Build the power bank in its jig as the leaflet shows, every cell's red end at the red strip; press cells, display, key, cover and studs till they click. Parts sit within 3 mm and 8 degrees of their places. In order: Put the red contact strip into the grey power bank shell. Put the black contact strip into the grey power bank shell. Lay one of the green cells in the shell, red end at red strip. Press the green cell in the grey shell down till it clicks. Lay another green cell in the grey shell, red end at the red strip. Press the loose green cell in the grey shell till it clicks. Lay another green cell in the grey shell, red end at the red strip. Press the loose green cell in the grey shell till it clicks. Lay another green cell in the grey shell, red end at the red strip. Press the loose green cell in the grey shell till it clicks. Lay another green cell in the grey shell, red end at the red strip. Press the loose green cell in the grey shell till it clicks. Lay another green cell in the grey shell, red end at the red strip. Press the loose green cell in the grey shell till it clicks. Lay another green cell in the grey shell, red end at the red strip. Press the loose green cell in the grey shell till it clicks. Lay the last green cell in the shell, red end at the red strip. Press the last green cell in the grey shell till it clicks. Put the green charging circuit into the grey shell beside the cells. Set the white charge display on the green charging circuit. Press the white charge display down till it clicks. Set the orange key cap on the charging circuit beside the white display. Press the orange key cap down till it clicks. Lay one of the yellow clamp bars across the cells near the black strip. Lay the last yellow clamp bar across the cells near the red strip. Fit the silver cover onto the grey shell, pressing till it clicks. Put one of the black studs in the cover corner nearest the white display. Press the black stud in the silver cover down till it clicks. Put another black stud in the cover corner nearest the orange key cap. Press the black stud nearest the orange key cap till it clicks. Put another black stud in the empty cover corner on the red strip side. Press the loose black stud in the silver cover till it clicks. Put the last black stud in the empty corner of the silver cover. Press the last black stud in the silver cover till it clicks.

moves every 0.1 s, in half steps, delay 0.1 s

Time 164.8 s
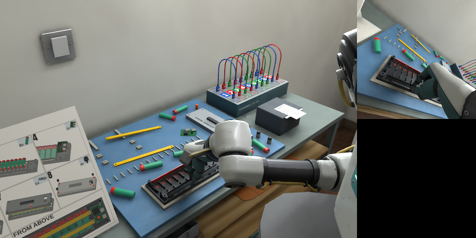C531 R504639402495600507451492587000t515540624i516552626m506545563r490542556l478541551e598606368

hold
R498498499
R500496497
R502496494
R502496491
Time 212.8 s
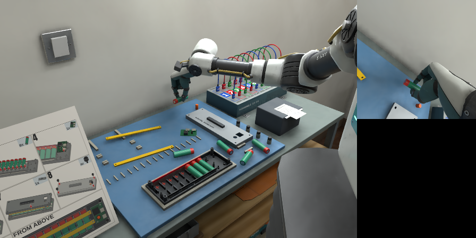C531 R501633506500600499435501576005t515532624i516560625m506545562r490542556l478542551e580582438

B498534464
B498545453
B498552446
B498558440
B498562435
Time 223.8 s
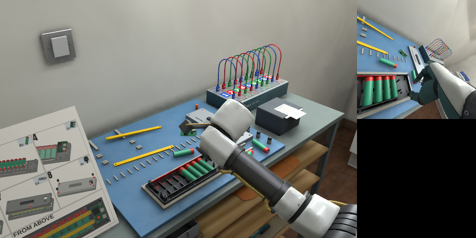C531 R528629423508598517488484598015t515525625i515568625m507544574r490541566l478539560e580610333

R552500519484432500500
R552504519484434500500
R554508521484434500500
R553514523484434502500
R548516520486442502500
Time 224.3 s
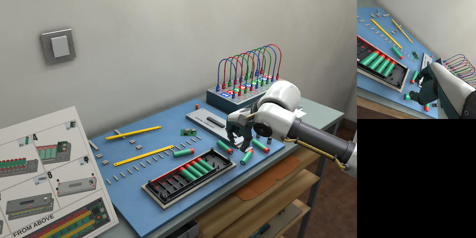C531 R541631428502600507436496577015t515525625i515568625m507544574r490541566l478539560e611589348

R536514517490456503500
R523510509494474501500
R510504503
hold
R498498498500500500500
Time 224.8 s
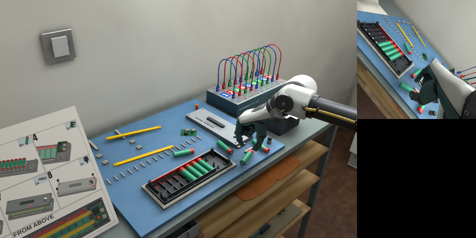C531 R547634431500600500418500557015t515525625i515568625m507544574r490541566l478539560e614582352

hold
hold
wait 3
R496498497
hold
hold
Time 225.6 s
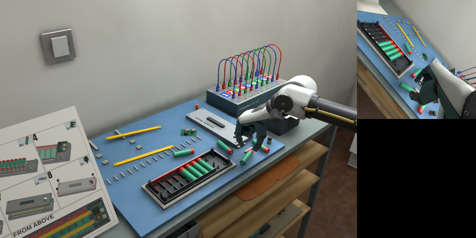C531 R547635431500600500418500557015t515525625i515568625m507544574r490541566l478539560e614583352

hold
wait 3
R500518498
R502538498500498500500
R502544498
R500532498
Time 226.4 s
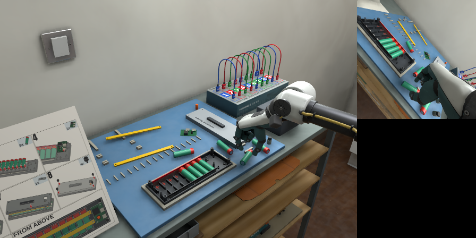C531 R547641431500600500417500556015t515525625i515568625m507544574r490541566l478539560e611586351

R500520498
R500512498t500505500i500496500
hold
Rt500505500i500495500
Rt500505500i500495500
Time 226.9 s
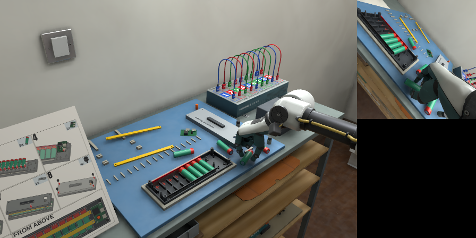C531 R547644431500600500417500556009t515530625i515564625m507544574r490541566l478539560e610588350

Rt500505500i501495500
Rt500501500i500499500
R498498498t501504498i501495498m500500499r500500499l500500499
Rt501509497i501491497m500500497r500500497l501500498
Rt501510497i502490497l501501497
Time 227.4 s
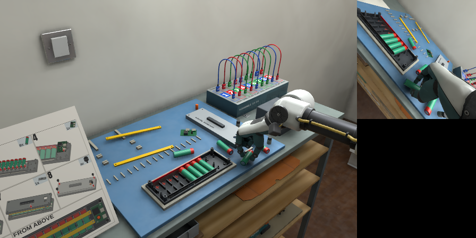C531 R547644431500600500417500556005t515532624i516561625m507544573r490541565l479539559e610588350

Rm500500497r500500497
Rm500500497r500500497l501500497
Rt501510497m500500497r500500497l500500498
Rm500500497r500500497l500500498
Ri501491497m500500497r500500497l500500498
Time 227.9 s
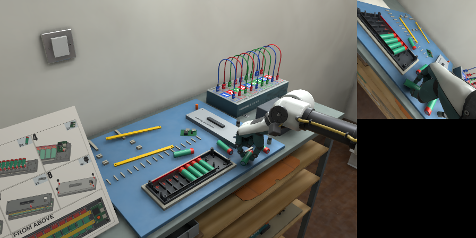C531 R547644431500600500417500556004t515533624i516561625m507544568r490540560l479540554e610588350

R498492498
R498486498m500500497r500501497l500501498
R500474498
R500464498m500500497
R491454495500494498500
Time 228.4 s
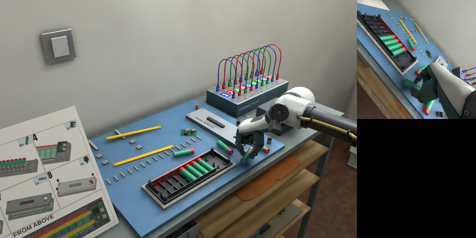C531 R547639431500600500417500556004t515533624i516560625m507544564r490541557l478541552e612586351

R474450486499484494500m500501498r500501499l500501499
R451450477499468490500
R428454466500452486500
R413462458500440482500
R407470455500436482500
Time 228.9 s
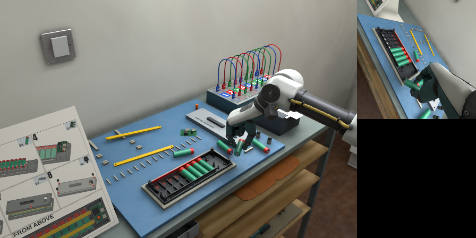C531 R533629424510599502403510524005t515533624i516560625m507545562r490542556l478542551e600589354

R407480455500438482500
R409490456501438480500
R411496454501438480500
R409500454500436482500
R411510454500438482500
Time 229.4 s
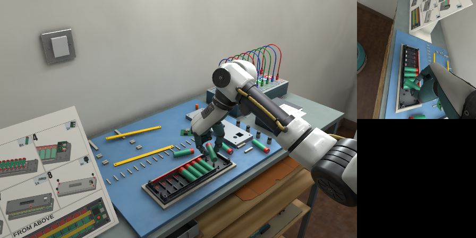C531 R513628415521597510406523477005t515533624i516560625m507545562r490542556l478542551e565595353

R411520454500438482500
R423528458500446482500
R446530469502460488500
R470524480501476492500
hold
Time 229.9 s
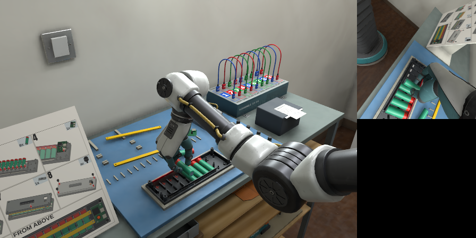C531 R497635407527594520426534443005t515533624i516561625m507545562r490542556l478542551e541592348

R499500496
hold
hold
hold
hold
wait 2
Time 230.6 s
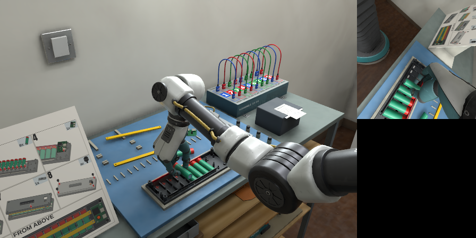C531 R497636406527594521426534442005t515533624i516561625m507545562r490542556l478542551e541592348

hold
R502496498
hold
R502496498
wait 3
Rt502509497r499501500
hold
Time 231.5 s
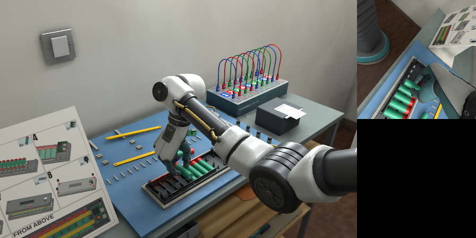C531 R497636407527594521426534442005t516533624i516561625m507545562r490542556l478542551e541592348

hold
R501504496502502502500
R501514496
R501520496502502500500
R498516498502502500500
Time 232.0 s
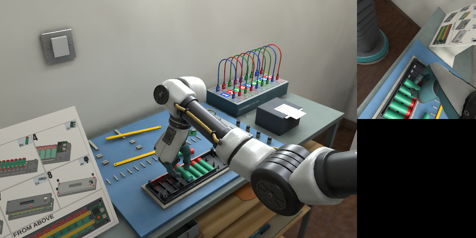C531 R497639406527594521425534443005t516533624i516560625m507545562r490543556l478542551e542593347

R498512498
R498506498
R501502496
hold
hold
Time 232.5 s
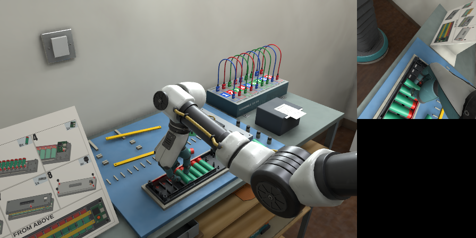C531 R497641406527594521425534444005t516533624i516560625m507545562r490543556l478542551e542593347

hold
Rt500505499i500496499
Rt501500500i500499500
Rt500498500i500502500
Rt500497500i500503500
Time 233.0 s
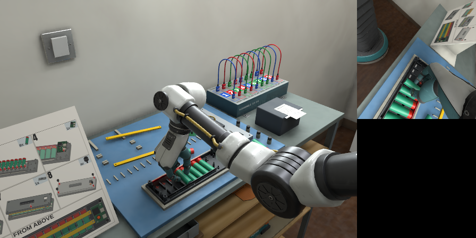C531 R497641406527594521425534444006t517532624i516561625m507545562r490543556l478542551e542593346

Rm500500501
Rt499498500i499503500m500499505r500499502l500499504
Rm500499506r500498506l500499503
Rt499499500m500499504r500499504l501498506
R500490498m499498504l501499503
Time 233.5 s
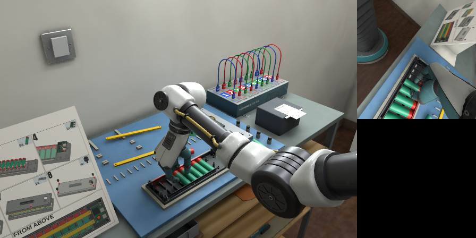C531 R497641406527594521425534444011t515529624i515566625m507543568r490541561l478540556e542593347

R500476498m499498504r500500502l500500503
R504470501l500500502
R513474506m500500502r500500502
R519486511r500500502l501500501
R521494511m500501501r500500502l501500501
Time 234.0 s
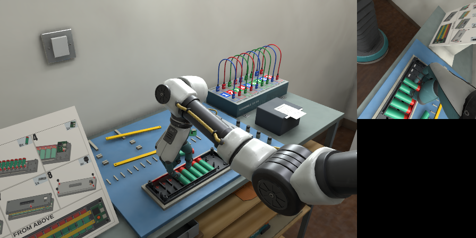C531 R499637408527594521425534444010t515528624i515566625m506542572r490541564l478539559e543593348

R513504506m500501501
R508514501m500501501r500500501
R502522498m500501501r500499501
R500528498m500501501
R501526496i500503501m500501501
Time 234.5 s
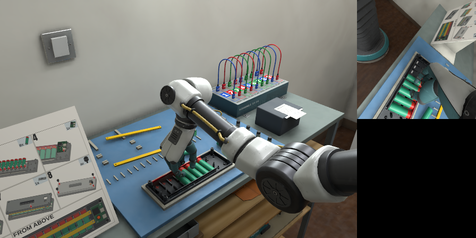C531 R500640409526594522425534444007t515528624i516558623m506543573r490540566l479539559e544593349

R503520496i499508502m500501501
Ri499512503
Ri498515504
Ri498517504
R506512497i497519504
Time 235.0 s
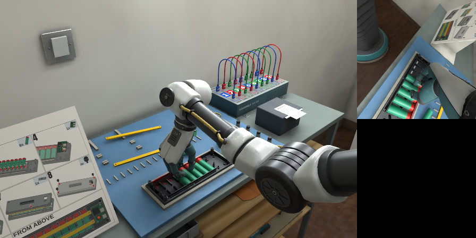C531 R500640409526594522424533444007t515528624i517557623m506544574r490540566l479539559e544592349

R504494497i497520504
R504476497i497521504
R501466494i498520503
R497464494500502500500t500497500i498517501
R498468502502514502500i500502499
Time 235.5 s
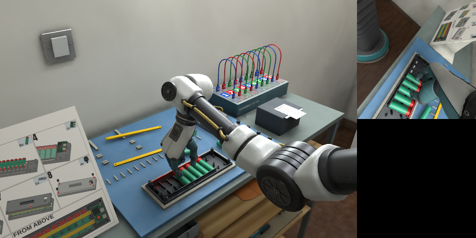C531 R501636409527594521424534444019t515528624i514579627m506544574r490540566l479539559e544592349

R498472514503530506500t500498500i501491499
R501478526503550510500i501489499
R500482532504562513500i501492499
R501486534504566515500
R500488534504566515500
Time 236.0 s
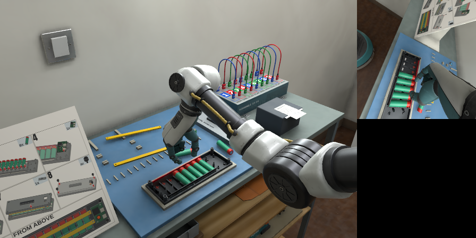C531 R500631416526596513406528480015t515526624i515569625m506544574r490540566l479539559e550593351

R500490534504568515500
R500490532504568515500
R502494533506568515500
R501494534506566515500
R502498533504566515500
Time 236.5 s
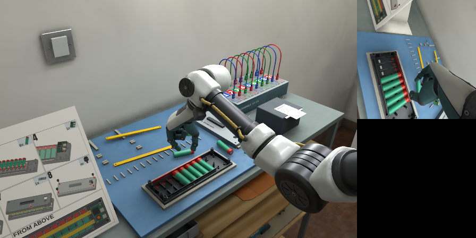C531 R500630424518598503408516536015t515526624i515569625m506544574r490540566l479539559e554596350

R500498534504568515500
R500502532504568513500
R500504532504568513500
R500508530504568513500
R502510531506564513500
